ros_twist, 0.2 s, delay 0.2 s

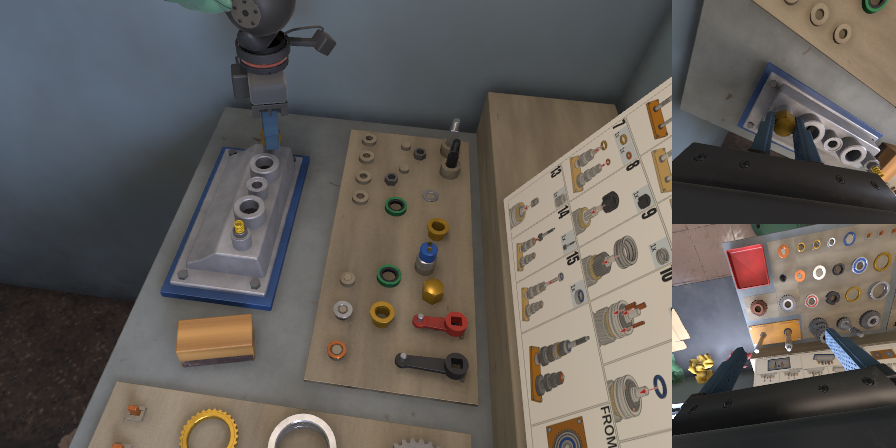R 633 -105 400, 0 0 -100, 0 100 0, 110. L 587 716 96, 0 0 -100, 23 -97 0, 25. Base. Camera 710 112 601, -2 65 -76, 100 6 2

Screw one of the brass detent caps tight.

right_twist: {linear: {x: 0.000, y: 0.000, z: 0.000}, angular: {x: 0.00, y: 0.00, z: 0.00}}
right_gripper: {position: 0.110}
left_twist: {linear: {x: 0.000, y: 0.000, z: 0.000}, angular: {x: 0.00, y: 0.00, z: -0.02}}
left_gripper: {position: 0.000}
cmd_vel: {linear: {x: 0.000, y: 0.000}, angular: {z: 0.00}}
